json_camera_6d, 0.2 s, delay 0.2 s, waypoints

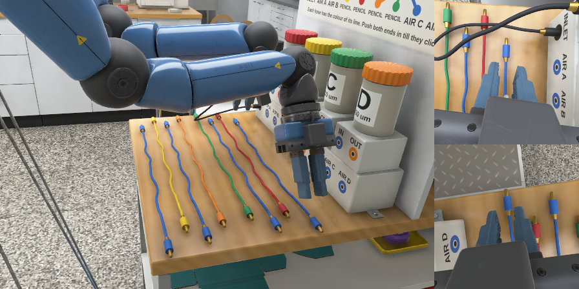R 168 81 642, 13 99 -5, -95 11 -28, 21. L 65 -107 951, -11 50 86, 99 -2 14, 21. Base. Camera 415, 5 -89 -46
{"right": {"position": [0.168, 0.081, 0.642], "rotation": [0.275, -0.088, -0.957, -0.952, 0.110, -0.284], "gripper": 0.021}, "left": {"position": [0.065, -0.107, 0.951], "rotation": [-0.087, -0.864, 0.496, 0.990, -0.018, 0.142], "gripper": 0.021}, "base": [0.000, 0.000, 0.000]}

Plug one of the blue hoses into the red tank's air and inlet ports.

{"right": {"position": [0.170, 0.090, 0.636], "rotation": [0.253, -0.090, -0.963, -0.962, 0.084, -0.260], "gripper": 0.021}, "left": {"position": [0.068, -0.083, 0.964], "rotation": [-0.197, -0.854, 0.482, 0.964, -0.080, 0.252], "gripper": 0.021}, "base": [0.000, 0.000, 0.000]}
